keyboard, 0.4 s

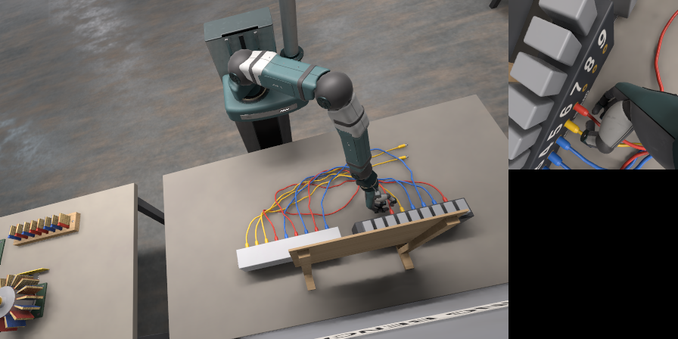R 323 1137 346, 87 42 -24, -47 85 -23, 7, tips 18 31 106, 18 62 108, 7 43 72. Base. Camera 2004, -17 89 43, 98 18 0

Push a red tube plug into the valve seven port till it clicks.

> a22 r29 w10 k1 q2 j1 x1 middle 0 0 1
